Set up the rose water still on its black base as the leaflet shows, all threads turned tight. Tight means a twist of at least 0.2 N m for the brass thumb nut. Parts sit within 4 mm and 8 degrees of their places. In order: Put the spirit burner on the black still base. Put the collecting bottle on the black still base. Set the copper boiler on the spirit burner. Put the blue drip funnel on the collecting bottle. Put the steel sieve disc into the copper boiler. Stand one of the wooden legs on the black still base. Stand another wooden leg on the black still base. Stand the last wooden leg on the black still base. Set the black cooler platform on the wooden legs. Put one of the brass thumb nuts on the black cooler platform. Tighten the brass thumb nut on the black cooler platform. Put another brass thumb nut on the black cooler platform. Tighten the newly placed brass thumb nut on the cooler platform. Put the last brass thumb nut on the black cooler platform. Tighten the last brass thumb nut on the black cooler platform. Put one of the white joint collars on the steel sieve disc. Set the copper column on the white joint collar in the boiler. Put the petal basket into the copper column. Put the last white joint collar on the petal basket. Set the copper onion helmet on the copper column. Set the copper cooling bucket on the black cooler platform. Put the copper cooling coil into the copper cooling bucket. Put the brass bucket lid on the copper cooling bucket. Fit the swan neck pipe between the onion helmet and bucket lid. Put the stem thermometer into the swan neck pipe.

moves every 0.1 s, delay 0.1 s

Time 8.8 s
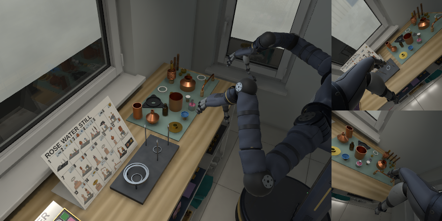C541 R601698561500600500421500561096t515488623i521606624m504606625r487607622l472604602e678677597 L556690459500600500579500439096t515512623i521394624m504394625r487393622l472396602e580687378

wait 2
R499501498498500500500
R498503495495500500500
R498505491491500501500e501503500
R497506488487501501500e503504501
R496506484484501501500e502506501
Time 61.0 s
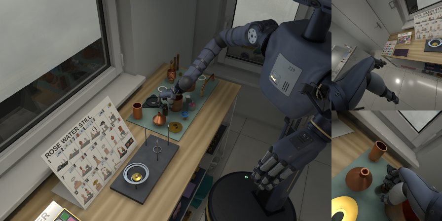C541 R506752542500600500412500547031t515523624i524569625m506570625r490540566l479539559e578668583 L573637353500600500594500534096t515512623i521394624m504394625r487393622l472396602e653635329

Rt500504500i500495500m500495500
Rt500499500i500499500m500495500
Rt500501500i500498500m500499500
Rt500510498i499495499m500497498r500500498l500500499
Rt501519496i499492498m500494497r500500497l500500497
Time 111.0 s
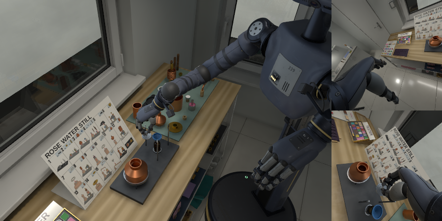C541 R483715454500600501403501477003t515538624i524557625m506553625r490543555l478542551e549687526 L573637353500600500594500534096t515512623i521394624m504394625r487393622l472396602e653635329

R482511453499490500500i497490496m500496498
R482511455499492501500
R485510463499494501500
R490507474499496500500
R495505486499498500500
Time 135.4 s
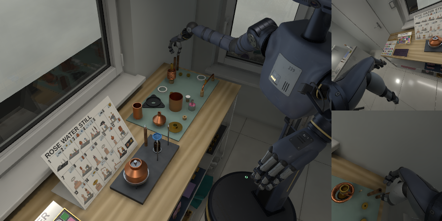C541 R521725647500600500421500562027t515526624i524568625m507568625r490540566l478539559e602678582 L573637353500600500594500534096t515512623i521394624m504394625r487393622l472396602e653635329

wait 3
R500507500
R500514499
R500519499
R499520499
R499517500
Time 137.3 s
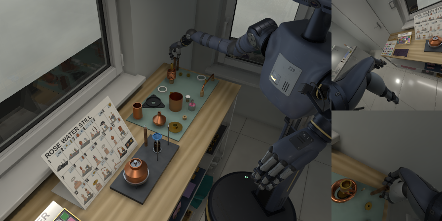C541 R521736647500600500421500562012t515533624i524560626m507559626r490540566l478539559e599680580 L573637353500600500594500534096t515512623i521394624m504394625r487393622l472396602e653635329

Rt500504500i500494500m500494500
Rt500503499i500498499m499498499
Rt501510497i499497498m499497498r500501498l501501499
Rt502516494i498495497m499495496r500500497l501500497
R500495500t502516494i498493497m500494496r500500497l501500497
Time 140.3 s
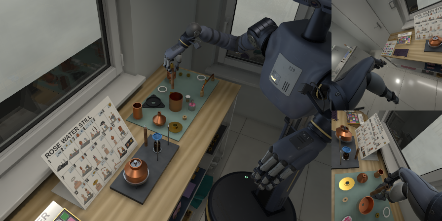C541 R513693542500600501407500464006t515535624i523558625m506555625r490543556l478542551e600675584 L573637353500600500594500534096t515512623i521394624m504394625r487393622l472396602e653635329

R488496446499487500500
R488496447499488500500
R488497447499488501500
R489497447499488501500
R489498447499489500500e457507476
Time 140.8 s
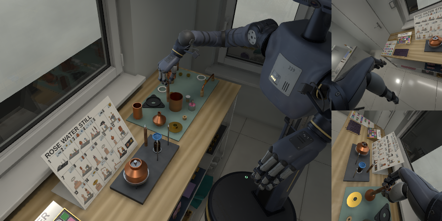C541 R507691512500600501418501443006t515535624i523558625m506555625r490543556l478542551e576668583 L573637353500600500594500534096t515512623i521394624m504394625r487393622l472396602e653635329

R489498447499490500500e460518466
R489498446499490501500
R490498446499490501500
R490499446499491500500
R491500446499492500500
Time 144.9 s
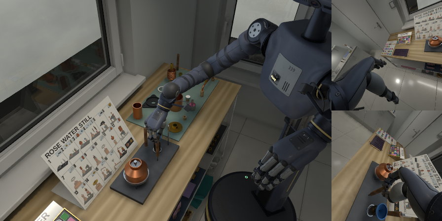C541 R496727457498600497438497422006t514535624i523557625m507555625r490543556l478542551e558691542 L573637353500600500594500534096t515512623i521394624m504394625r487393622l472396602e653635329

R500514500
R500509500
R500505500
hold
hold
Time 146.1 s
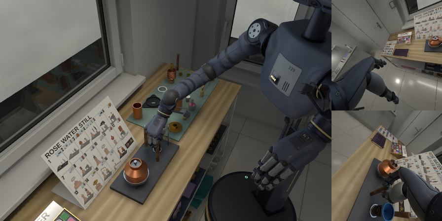C541 R496733457498600497438496422013t514532624i523560625m506558625r490543556l478542551e559692542 L573637353500600500594500534096t515512623i521394624m504394625r487393622l472396602e653635329

Rt501495500m500509500r500499504l500499503
Ri500504500r500498507l501498506
Rr500500504l500499503
Rr500500503l500500503
Rr500500502l500500502
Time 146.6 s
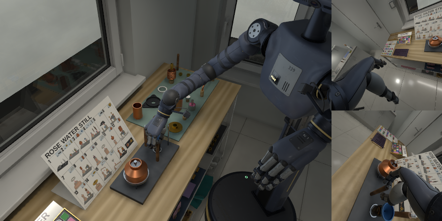C541 R496733457498600497438496422027t515526624i523568625m507568625r490541563l478540557e559692542 L573637353500600500594500534096t515512623i521394624m504394625r487393622l472396602e653635329

R500498500r500500502l501499502
R500491500r500500502l501500501
R500482501l501500501
R500475505500504500500r500499501
R501471512500509500500
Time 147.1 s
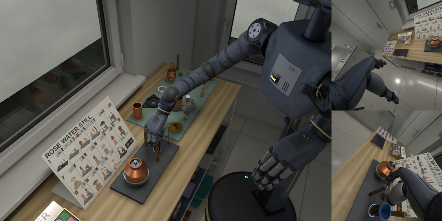C541 R496726458498600497436496423027t515526624i523568625m507568625r490541566l479539559e558690543 L573637353500600500594500534096t515512623i521394624m504394625r487393622l472396602e653635329

R501470527500513500500
R502473541500516499500
R502478549500517499500
R503483551500518499500
R503486551501518499500
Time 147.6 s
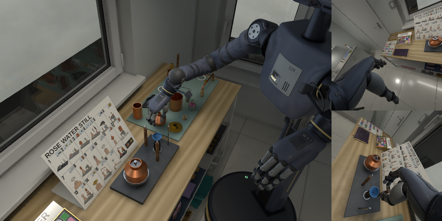C541 R497712480497600497416496446027t515526624i523568625m507568625r490540566l479539559e564686557 L573637353500600500594500534096t515512623i521394624m504394625r487393622l472396602e653635329

R502488551501518500500
R502490551501518500500
R503492551501518499500
R504493551500518499500
R505495551500518499500e524489523
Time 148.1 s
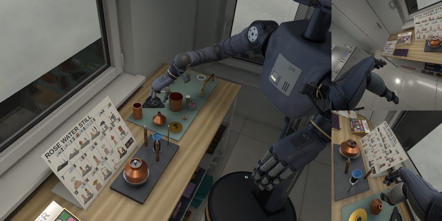C541 R499707508497600499403497477027t515526624i523568625m507568625r490540566l479539559e576679574 L573637353500600501594500534096t515512623i521394624m504394625r487393622l472396602e653635329

R505497552501519499500
R506498552501519500500
R506499552501518500500
R507501552500518499500
R508504553500518499500
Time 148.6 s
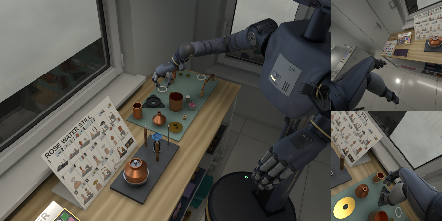C541 R503706537498600499401498512027t515526624i523568625m507568625r490540566l479539559e591674583 L573637353500600500594500534096t515512623i521394624m504394625r487393622l472396602e653635329

R509506553501518499500
R510507553501518499500
R510508554500518499500
R510509553500517499500
R511510553501517499500
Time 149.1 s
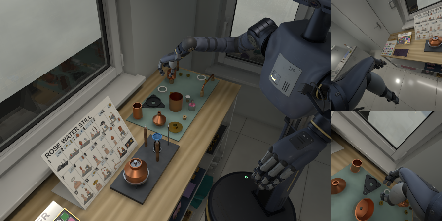C541 R508709566499600499410499545027t515526624i523568625m507568625r490540566l479539559e605677583 L573637353500600500594500534096t515512623i521394624m504394625r487393622l472396602e653635329

R511510553501516500500e517501498
R510510552501516500500
R510509552500515500500
R511509552500514499500
R511509552501514499500
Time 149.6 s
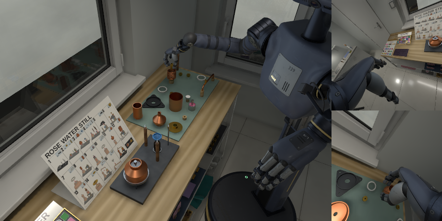C541 R514714595499600500427500569027t515526624i523568625m507568625r490540566l479539559e613678582 L573637353500600500594500534096t515512623i521394624m504394625r487393622l472396602e653635329

R510509552501514500500e502498501
R510509552500513500500e500497502
R510509552500512500500e497497503
R510509551501511500500e495497503
R510508551501510500500e492495504
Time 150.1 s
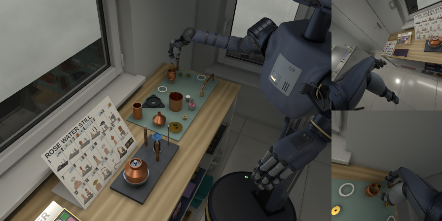C541 R520719624500600500446500584027t515526624i523568625m507568625r490540566l479539559e612676583 L573637353500600500594500534096t515512623i521394624m504394625r487393622l472396602e653635329

R509508552501510500500e489494505
R509509552501509500500e486493506
R509509549500508500500e484492506
R509507545500507500500e483491506
R506505534501505500500e486492504
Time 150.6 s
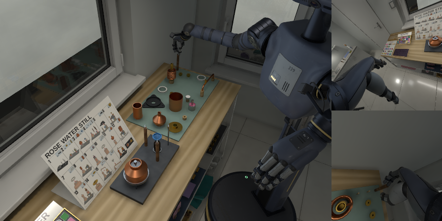C541 R526724652500600499460501592027t515526624i523568625m507568625r490540566l479539559e604672586 L573637353500600500594500534096t515512623i521394624m504394625r487393622l472396602e653635329

R504503522
R501501511501501500500
R500500503
hold
hold
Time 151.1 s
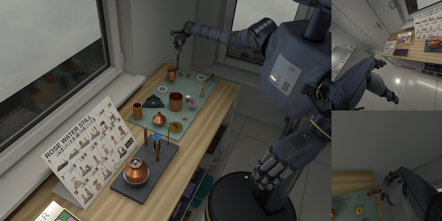C541 R527725658500600499463501593027t515526624i523568625m507568625r490540566l479539559e600670587 L573637353500600500594500534096t515512623i521394624m504394625r487393622l472396602e653635329

R500507499
R500514499
R499519499
R500520499
R500517499
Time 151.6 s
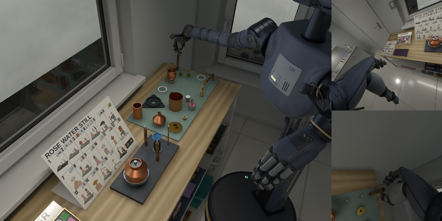C541 R526733657500600500463500593027t515526624i523568625m507568625r490540566l479539559e599673585 L573637353500600500594500534096t515512623i521394624m504394625r487393622l472396602e653635329

R500512500
hold
hold
hold
Rt500504500i500495500m500495500
hold
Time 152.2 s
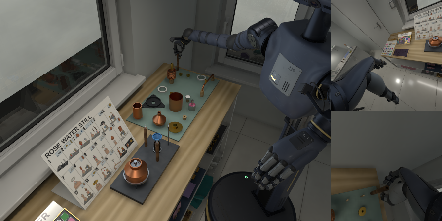C541 R526736657500600500463500593027t515526624i523567625m507568625r490540566l479539559e598674585 L573637353500600500594500534096t515512623i521394624m504394625r487393622l472396602e653635329

Rt500504500i500494500m500495500
Rt500504500i500494500m500495500
Ri500494500m500495500
Rt500503500i500494500m500495500
Rt500504500i500494500m500495500
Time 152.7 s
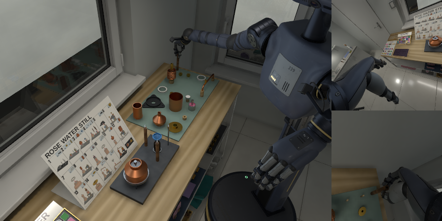C541 R526736657500600500463500593012t515532624i524558626m507559625r490540566l479539559e598674585 L573637353500600500594500534096t515512623i521394624m504394625r487393622l472396602e653635329

Rt500499500i500499499m500494500
Rt500504499i499497499m500498499
Rt501511497i499495498m499497498r500500498l500500499
R500501500t501514496i499494498m499497497r500500497l500500497
Rr500500497l501500497
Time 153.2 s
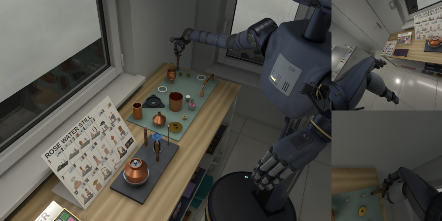C541 R526736657500600500463500593008t515533624i524555626m506556626r490540565l479539559e598674585 L573637353500600500594500534096t515512623i521394624m504394625r487393622l472396602e653635329

R500495500i499493498m500494498r500500497
R500486500m500494498r500500497l501501498
R500475500l500500498
R500465499500499500500i498494498r500500497l500500498
R500459493500496500500l500500498
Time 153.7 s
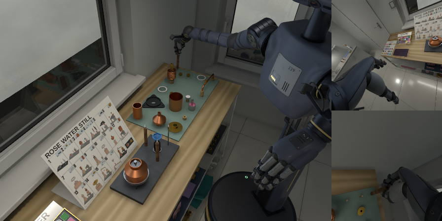C541 R526728657500600500463500593006t516534624i525554626m506556626r490540560l479539555e601671587 L573637353500600500594500534096t515512623i521394624m504394625r487393622l472396602e653635329

R501457481500493500500t500511497m500494497r500501497l500501498
R501463468500491500500t500513496i498493497m500493497l500501498e526496502
R501472457500488500500t501514495i498492496m500493496
R501482450499487500500t501515495i498492497m499492496r500501499l500501499
R501489447499486500500
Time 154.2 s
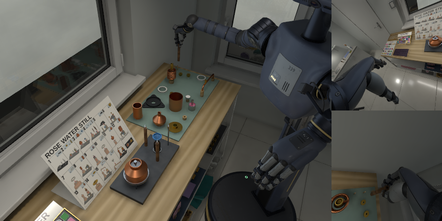C541 R527709641499600501448499585006t515534624i524554625m506556625r490541557l478541552e614671586 L573637353500600500594500534096t515512623i521394624m504394625r487393622l472396602e653635329

R500493445499485500500r500501499l500501499
R500496445499485499500e519504494
R499498445499484499500e516501495
R498499445499483500500r499501499e513502495
R497500444499482500500e510502496
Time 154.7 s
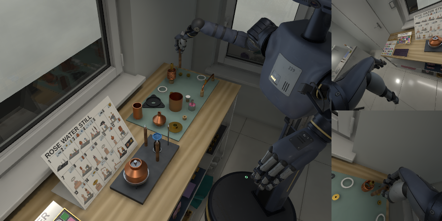C541 R526705612500600501426499567005t515534624i524554626m505556625r490542556l478542551e624673583 L573637353500600500594500534096t515512623i521394624m504394625r487393622l472396602e653635329

R496500445499482500500e506501498
R494500445499482500500e502500499
R493501445499482500500e498500501
R492502445499482500500e493499503
R491502446499481500500
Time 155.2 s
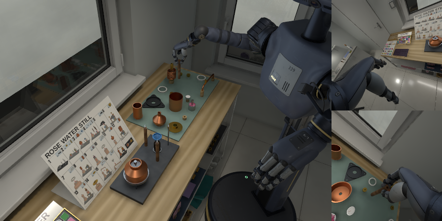C541 R524705581500600501408499538005t515534624i524554626m505556625r490542556l478542551e624673583 L573637353500600500594500534096t515512623i521394624m504394625r487393622l472396602e653635329

R490501446499481500500
R490501446499482500500
R491500446500483500500
R491498446500483500500
R492497447499483500500
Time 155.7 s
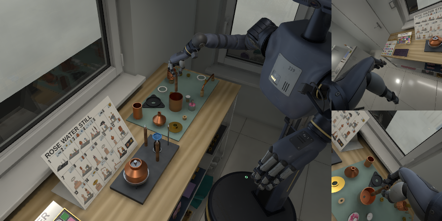C541 R518705551500600501400500505005t515534624i524554626m505556625r490542556l478542551e612672586 L573637353500600500594500534096t515512623i521394624m504394625r487393622l472396602e653635329

R492495447499483500500t500515495r500501500e463491506
R492493446499484500500e457488505
R492492446499485500500
R493490447499486500500
R493488448499486500500
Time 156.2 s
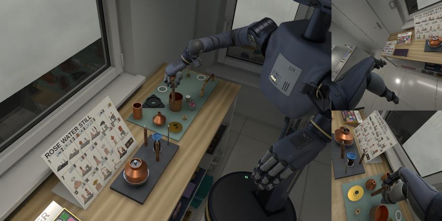C541 R514702521500600501403500474005t515534624i524554626m505556625r490543556l478542551e588667587 L573637353500600500594500534096t515512623i521394624m504394625r487393622l472396602e653635329

R493487447499487500500e455511478
R494487447499488500500i497491496e458523467
R494487448499489500500t499512496i497492497m501494497
R494487450499491500500t499511497i498493498
R495489458499493500500t500510497i498494498m500495498
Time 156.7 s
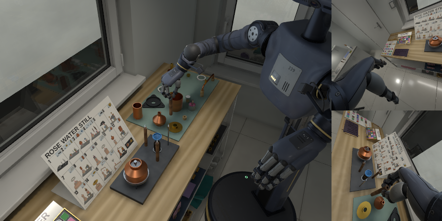C541 R511695493500600500412500453006t514534624i524554626m506556625r490543556l478542551e564676569 L573637353500600500594500534096t515512623i521394624m504394625r487393622l472396602e653635329

R497493471500495500500
R499496484
R500498494499499501500
hold
hold
